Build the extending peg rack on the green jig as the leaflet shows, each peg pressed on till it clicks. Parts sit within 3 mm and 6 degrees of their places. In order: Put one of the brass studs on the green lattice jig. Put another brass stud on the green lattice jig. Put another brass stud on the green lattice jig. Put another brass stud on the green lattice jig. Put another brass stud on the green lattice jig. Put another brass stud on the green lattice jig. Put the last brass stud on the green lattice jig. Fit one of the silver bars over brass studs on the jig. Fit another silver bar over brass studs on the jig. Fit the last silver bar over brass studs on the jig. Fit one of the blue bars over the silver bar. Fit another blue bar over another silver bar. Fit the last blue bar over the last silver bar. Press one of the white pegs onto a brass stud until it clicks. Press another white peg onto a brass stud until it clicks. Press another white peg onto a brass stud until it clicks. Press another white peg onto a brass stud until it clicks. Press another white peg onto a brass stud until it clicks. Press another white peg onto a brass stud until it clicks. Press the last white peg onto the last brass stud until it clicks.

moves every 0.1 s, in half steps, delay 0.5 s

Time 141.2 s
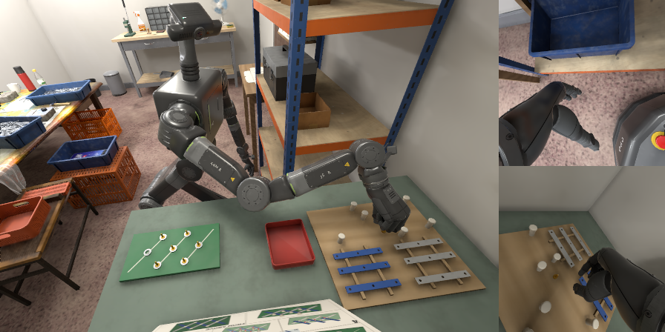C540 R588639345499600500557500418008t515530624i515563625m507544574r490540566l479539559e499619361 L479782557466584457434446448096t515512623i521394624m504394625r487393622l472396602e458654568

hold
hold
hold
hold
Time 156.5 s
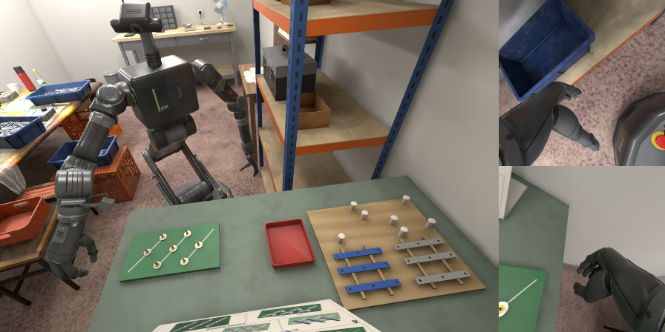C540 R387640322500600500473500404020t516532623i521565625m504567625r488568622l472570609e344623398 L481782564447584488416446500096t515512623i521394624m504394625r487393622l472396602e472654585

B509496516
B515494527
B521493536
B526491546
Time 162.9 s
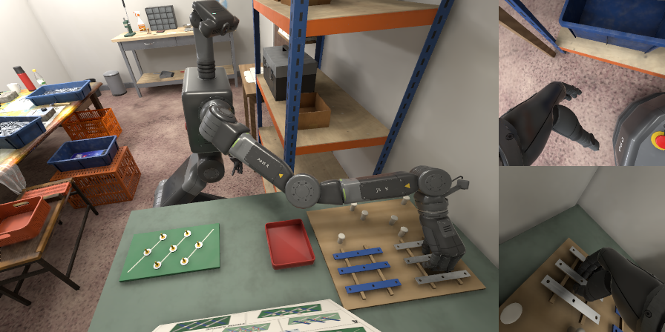C540 R617653328500600500524500403015t515531625i521562625m504560625r488562622l472563609e534620363 L461782564483584448455446428096t515512623i521394624m504394625r487393622l472396602e439654567

R500484500
R500476500
R497464504500498500500r500498499
R496450509500494500500
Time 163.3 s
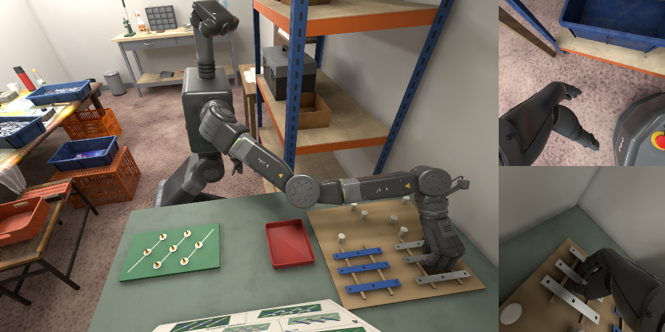C540 R617653328500600500524500403013t515531625i521560626m504558625r488555622l472556610e534620362 L461782564483584448455446428096t515512623i521394624m504394625r487393622l472396602e439654567

R489446517500482500500
R482456530500470500500e468506465
R473474539500460500500
R470488545500456500500
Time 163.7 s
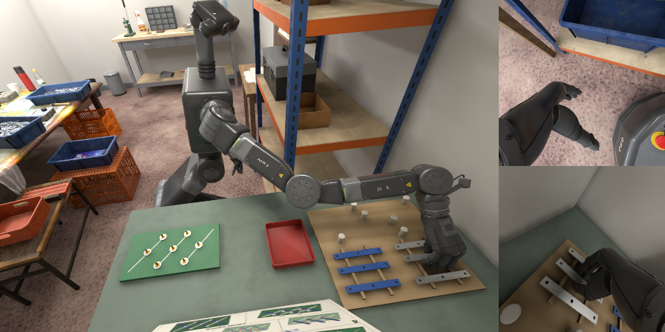C540 R617651328500600500524500403012t516532625i521560626m504557626r488555622l473554610e534619362 L461782564483584448455447428096t515512623i521394624m504394625r487393622l472396602e439654567

R467496549501456502500
R467498549501456502500
R467498549501456502500
R467498549502456499500
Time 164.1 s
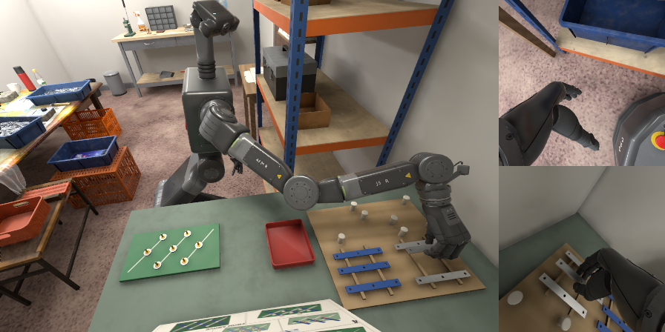C540 R615643330500600500534500406012t516532625i521560626m504557626r487554622l473554610e531618359 L461782564483584448455446428096t515512623i521394624m504394625r487393622l472396602e439654567

R468498551502456499500
R467500549501456502500
R467500549501456502500
R467500549501458502500t498509498
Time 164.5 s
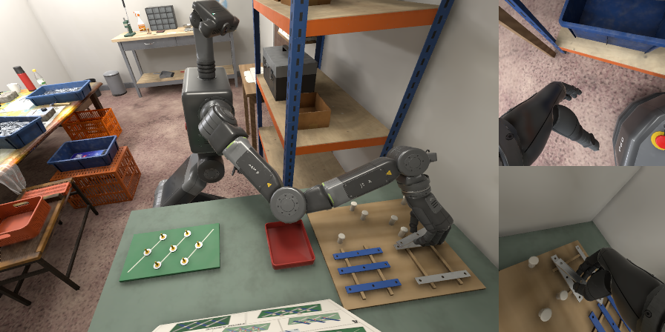C540 R610641338500600499556500417012t516532625i521560626m504557626r487554622l473554610e522622351 L461782564483584448455447428096t515512623i521394624m504394625r487393622l472396602e439654567

R469498548502458499500
R470498550502458499500
R469498548500456500500
R468500551501456502500e469490480
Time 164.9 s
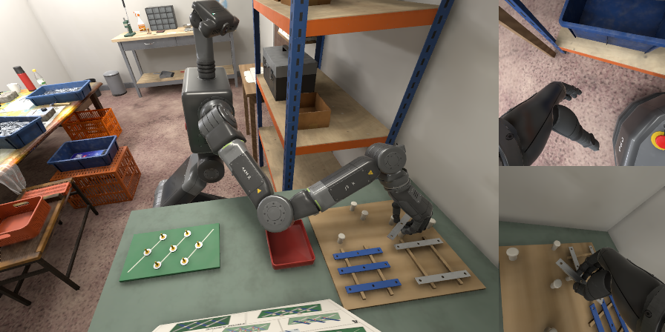C540 R603641349500600500580500439012t516532625i521560626m504557626r487554622l473554610e513624346 L461782564483584448455447428096t515512623i521394624m504394625r487393622l472396602e439654567

R469500548501456502500
R469498548501456502500
R469498548500458500500
R469498548500458500500
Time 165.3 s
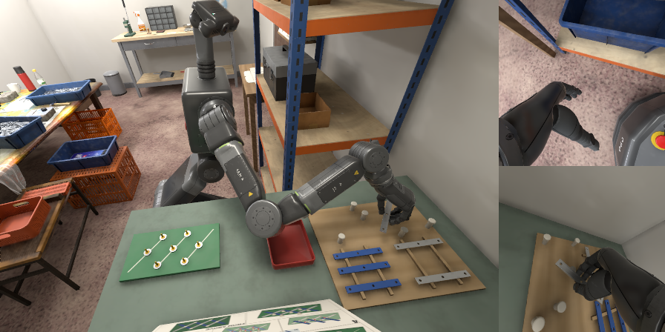C540 R597641358500600500593500464012t515531625i521560626m504557626r487555622l473554610e506624342 L461782564483584448455447428096t515512623i521394624m504394625r487393622l472396602e439654567

R476500540501466502500
R487500523
hold
R503500501502500499500
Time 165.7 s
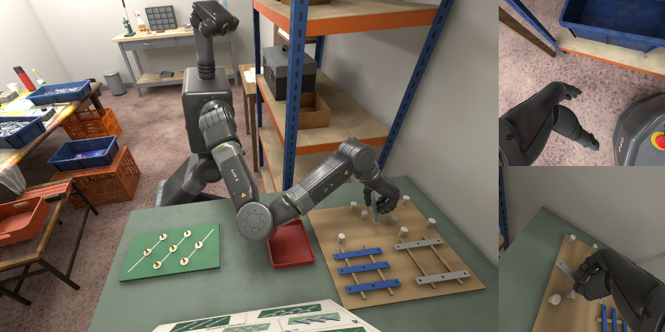C540 R590641367500600500600500492012t515531625i521560626m504557626r487555622l473554610e500623338 L461782564483584448455447428096t515512623i521394624m504394625r487393622l472396602e438654567

R503498501
hold
hold
B495502493
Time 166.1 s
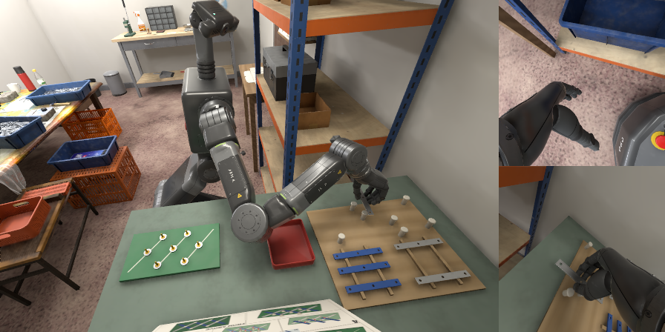C540 R585641374500600499599501514012t515531625i521560626m504557626r487555622l473554610e498622337 L461782564483584448455447428096t515512623i521394624m504394625r487393622l472396602e438654567

B485505480
B474510466
B464514453
B456517442
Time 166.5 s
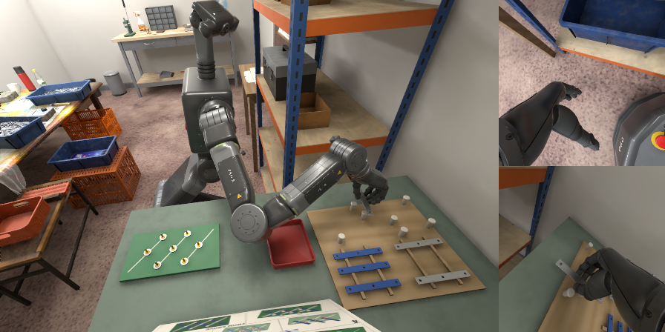C540 R585641374500600500599500514012t515531625i521560626m504557626r487555622l473554610e498622337 L461782564483584448455447428096t515512623i521394624m504394625r487393622l472396602e438654567

B450520432
B445523426
B444524424
B443524423
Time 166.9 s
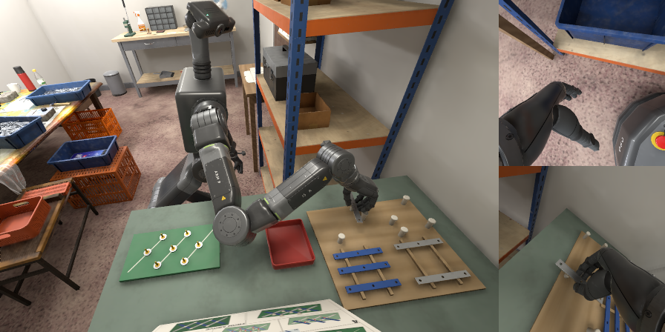C540 R572642367500600500600500508012t515531625i521560626m504557626r487555622l473554610e485622336 L461782565479584450450446432096t515512623i521394624m504394625r487393622l472396602e438654569

B445523425
B449521431
B455518439
B463515450
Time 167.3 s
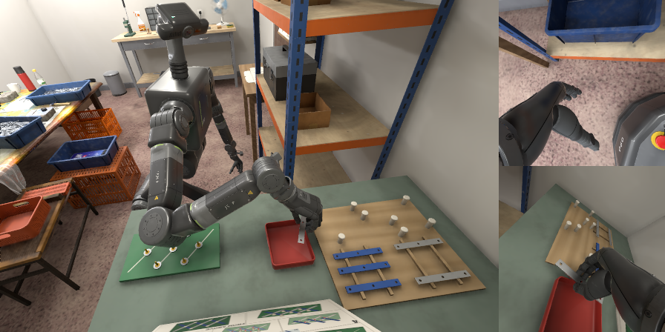C540 R528641351500600500599500488012t515531625i521560626m504557626r487555622l473554610e440622337 L458782567470584455438447443096t515512623i521394624m504394625r487393622l472396602e438654575

R506502499499500502500 B472511462
B482507476
hold
hold
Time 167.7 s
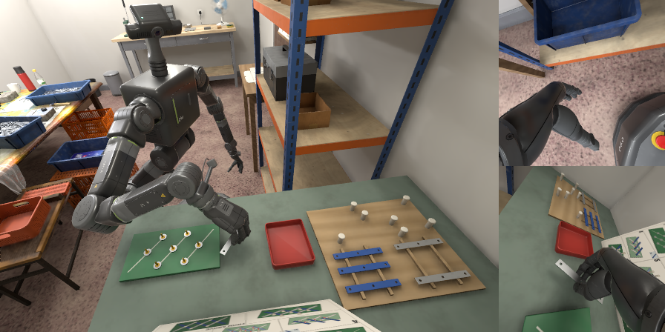C540 R480641344500600500594500467012t515531625i521560626m504557626r487555622l473554610e390622349 L457782570461584462427447457096t515512623i521394624m504394625r487393622l472396602e438654582

hold
hold
hold
hold
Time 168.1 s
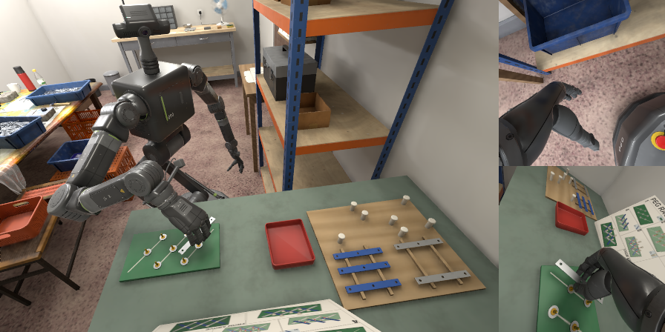C540 R458641344500600500591500458012t515531625i521560626m504557626r487555622l473554610e365623360 L457782571457584466423447464096t515512623i521394624m504394625r487393622l472396602e440654586

hold
hold
R501502498
R494514499500498500500
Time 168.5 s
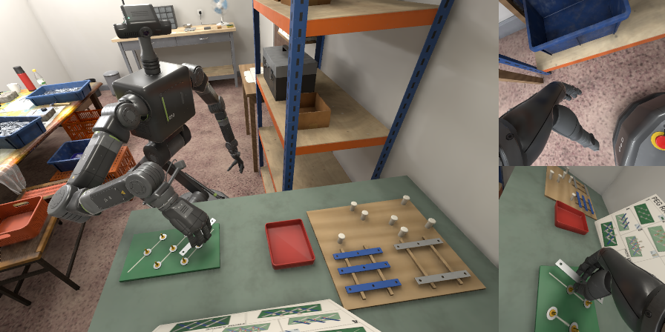C540 R458641344500600500591500458012t515531625i521560626m504557626r487555622l473554610e364622360 L457782571457584466423447464096t515512623i521394624m504394625r487393622l472396602e440654586

R488526498500496500500
R489532499
R496528500
R500516500
hold
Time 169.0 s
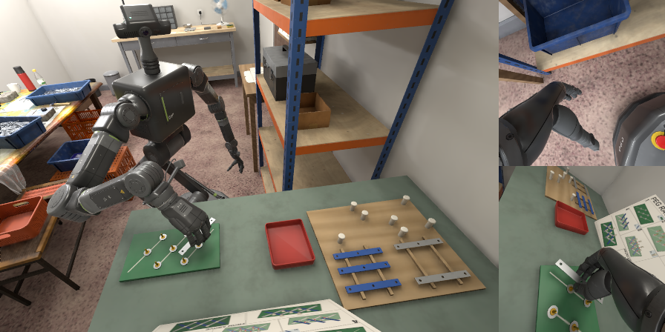C540 R458641344500600500591500458012t515531625i521560626m504557626r487555622l473554610e364622360 L457782571457584466423447464096t515512623i521394624m504394625r487393622l472396602e439654586

hold
hold
R502500501
R502504501
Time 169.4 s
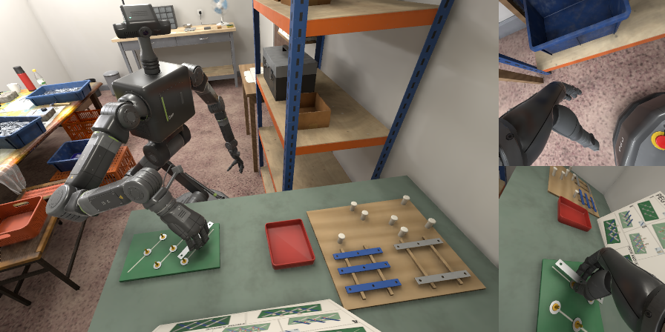C540 R456646344500600500592500460012t515531625i521560626m504557626r487555622l473554610e361624362 L457782571457584466423447464096t515512623i521394624m504394625r487393622l472396602e439654586

hold
R503506499
R503504499
R503506499
R502506501
R502506501
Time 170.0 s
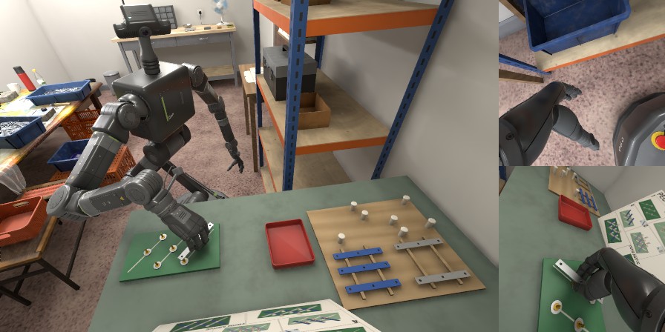C540 R456648344500600500592500460012t515531625i521560626m504557626r487555622l473554610e361625362 L457782571457584466423447464096t515512623i521394624m504394625r487393622l472396602e440654586

hold
hold
hold
R500504500
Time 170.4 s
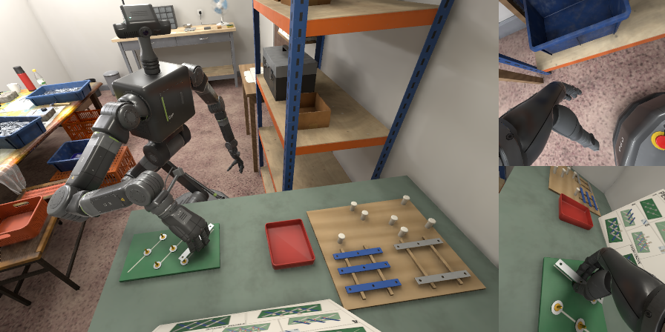C540 R456649344500600500592500460012t515531625i521560626m504557626r487555622l473554610e361625363 L457782571457584466423447464096t515512623i521394624m504394625r487393622l472396602e440654586

R500508500
R501512498
R503510499
hold
hold
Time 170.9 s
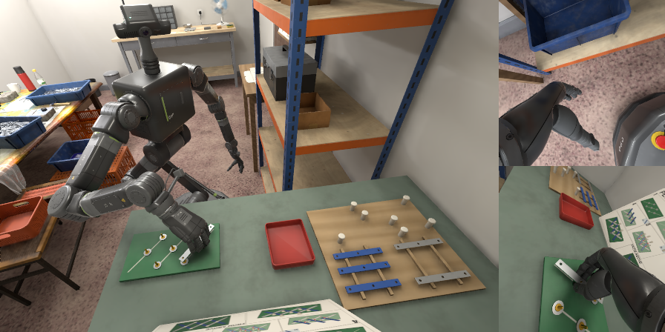C540 R456650344500600500592500460012t515531625i521560626m504557626r487555622l473554610e360626363 L457782571457584466423447464096t515512623i521394624m504394625r487393622l472396602e439654586

hold
Rt499507498m500498499r500499500
Rt500502500i500499500m500499500
Rt500499500i500501500m500501500r500501500
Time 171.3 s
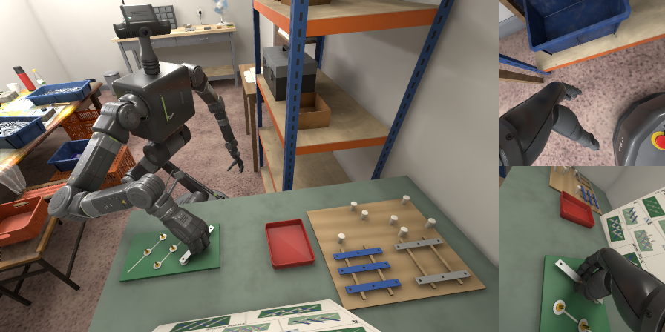C540 R456651344500600500592500460012t515531625i521560626m504557626r487555622l473554610e360627364 L457782571457584466423447464096t515512623i521394624m504394625r487393622l472396602e439654586

Rt500499500i500502500r500501500l500502500
Rt500499500i500502500m500502500r500502500l500503500
Rt500498500i500503500m500503500r500503500l500504500
Rt500495500i500505500m500507500r500507500l500506500
Rt500496499i500505499m500508499r500508499l500509500
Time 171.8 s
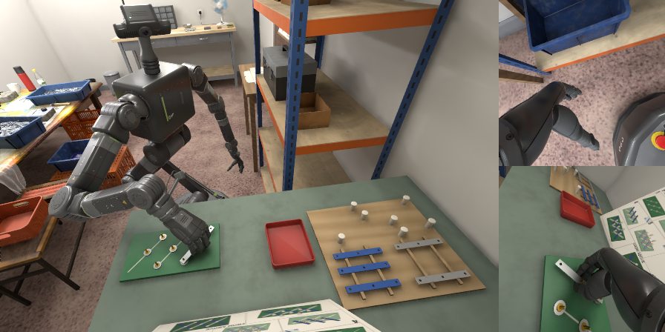C540 R456652344500600500592500460013t515531625i521560626m504557626r487555622l473554610e360627364 L457782571457584466423447464096t515512623i521394624m504394625r487393622l472396602e439654586

Rt500498499r500509499
Rm500502500l500508500
R502496501t500501500
R502480501
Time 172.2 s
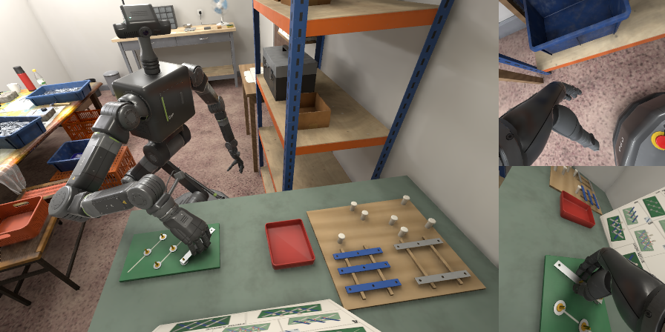C540 R456652344500600500592500460017t515529625i521562626m504560626r487557622l473557610e360627364 L457782571457584466423447464096t515512623i521394624m504394625r487393622l472396602e439654586

R502460501
R501446498
R500448500
R500464500
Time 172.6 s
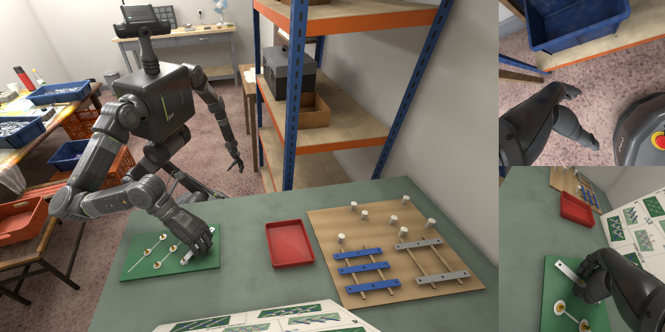C540 R456652344500600500592500460026t515526624i521567625m504567625r487567621l473566610e360627364 L457782571457584466423447464096t515512623i521394624m504394625r487393622l472396602e439654586

hold
hold
R503500499
hold
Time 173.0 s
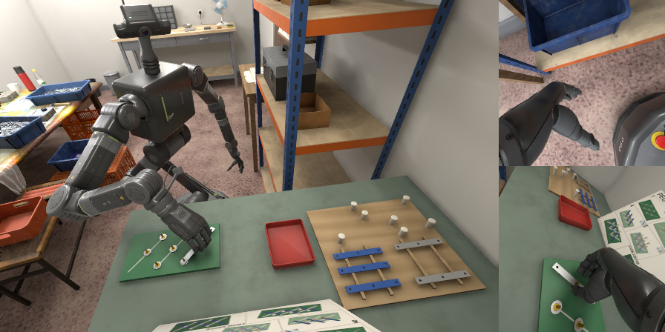C540 R456646344500600500592500460026t515526625i521567625m504567626r487568621l473569610e361624362 L457782571457584466423447464096t515512623i521394624m504394625r487393622l472396602e439654586

hold
R515498486500514500500
R527498472500530500500
R537500463500540500500
R537500463500542500500
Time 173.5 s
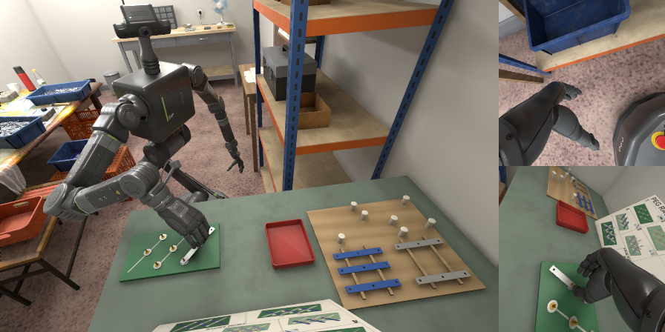C540 R456641344500600500592500460026t515526625i521567625m504567626r487568621l473569610e361622361 L457782571457584466423447464096t515512623i521394624m504394625r487393622l472396602e440654586

R537500463500542500500
R537498463500540500500
R539500463500540500500
R538498462498542499500
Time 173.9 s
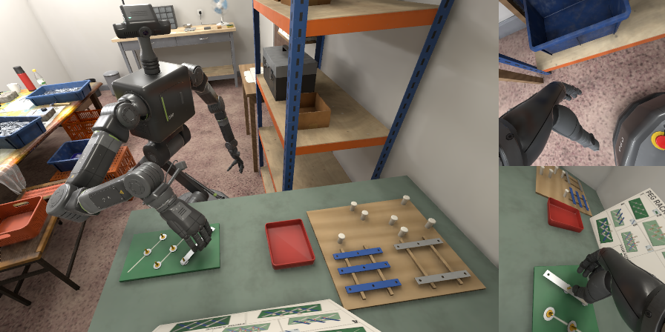C540 R459641340500600500586500449025t515526625i521567625m504567626r487568621l473569610e364622360 L457782571457584466423447464096t515512623i521394624m504394625r487393622l472396602e439654586

R537500463498542499500
R537498463498542499500
R537500463500540500500
R537498463500540500500
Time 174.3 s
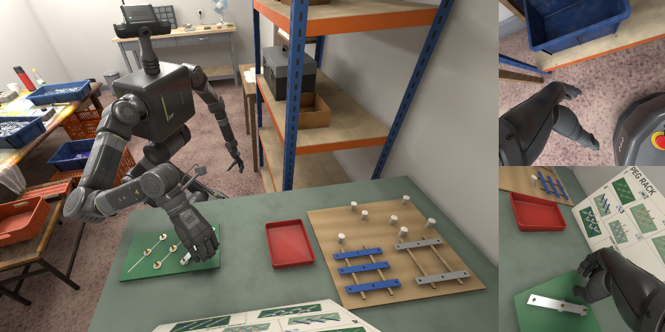C540 R465641333500600501570501428025t515527625i521567625m504567626r487568621l473569610e375624359 L457782571457584466423447464096t515512623i521394624m504394625r487393622l472396602e440654586

R534500464499540502500
R537498463497542501500
R535498462497542501500
R537498463498542499500
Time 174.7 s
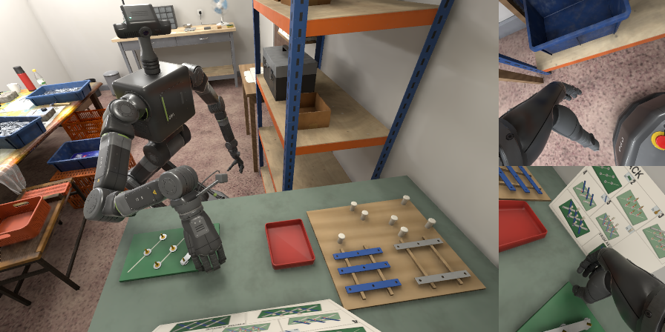C540 R472641326500600500547500412025t515527625i521567625m504567626r487568621l473569610e388626360 L457782571457584466423447464096t515512623i521394624m504394625r487393622l472396602e439654586

R535498462500542500500
R537498463500540500500
R535498462500540500500
R532500468498538499500
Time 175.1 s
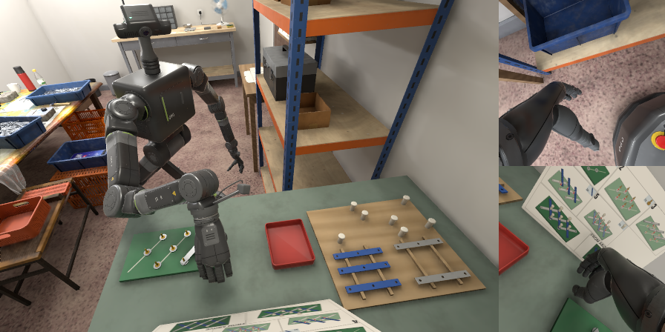C540 R478641320500600501525501403025t515527625i521567625m504567626r487568621l473569610e402625362 L457782571457584466423447464096t515512623i521394624m504394625r487393622l472396602e439654586

R522498478498526499500
hold
hold
hold
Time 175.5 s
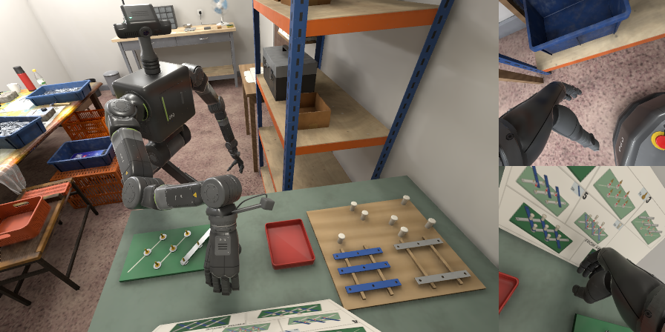C540 R486641312500600501495501400025t515527625i521567625m504567626r487568621l473569610e417620366 L457782571457584466423446464096t515512623i521394624m504394625r487393622l472396602e439654586

hold
hold
B503499503
B512497511
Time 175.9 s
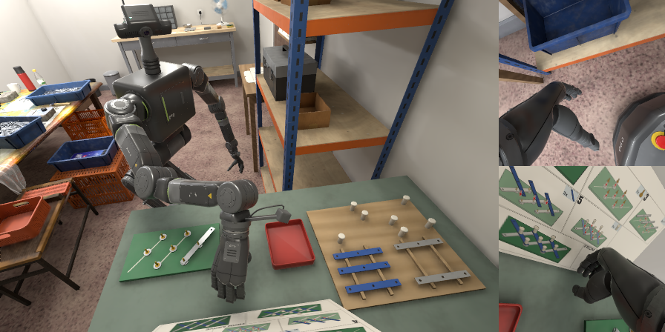C540 R490641308500600501480501402025t515527625i521567625m504567626r487568621l473569610e427613369 L457782571457584466424446464096t515512623i521394624m504394625r487393622l472396602e439654586

B524495523
B537492535
B548490545
B557489553
B563488559
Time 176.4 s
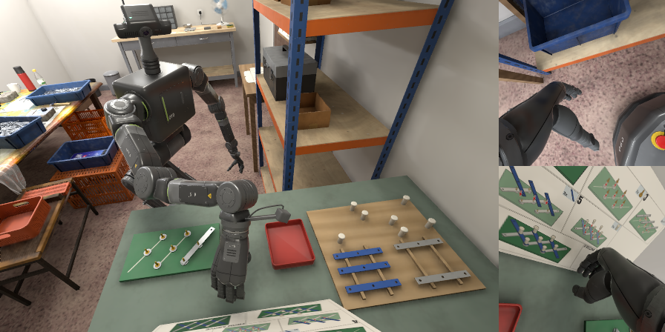C540 R490641308500600500481500402025t515527625i521567625m504567626r487568621l473569610e427613369 L457782571457584466423446464096t515512623i521394624m504394625r487393622l472396602e440654586

B566488562
B565488562
R499498501 B561489558
B556490553
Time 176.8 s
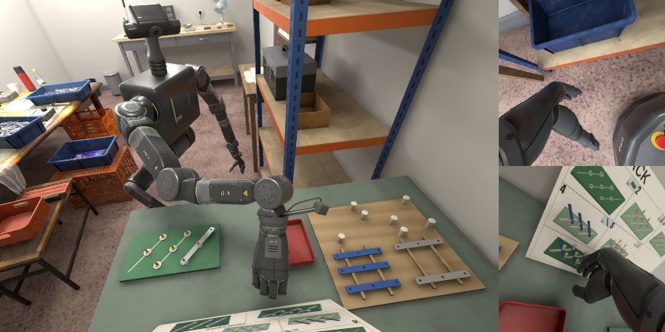C540 R517641310501600500490500401025t515527625i521567625m504567626r487568621l473569610e450613365 L460782569461584462427447457096t515512623i521394624m504394625r487393622l472396602e442654582

B547491545
B536492535
B523495523
B511498510
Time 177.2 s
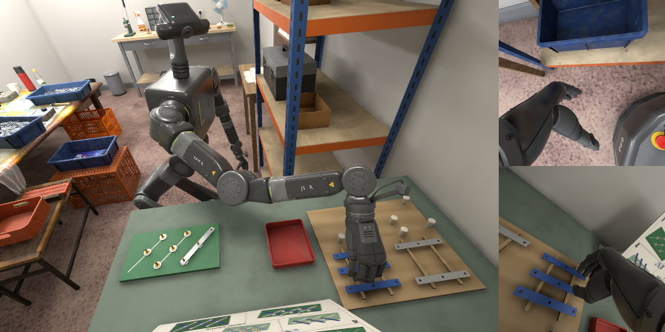C540 R570642319500600501507501400025t515527625i521567625m504567626r487568621l473569610e494613362 L469782565468584456436447445096t515512623i521394624m504394625r487393622l472396602e448654575

hold
hold
hold
hold
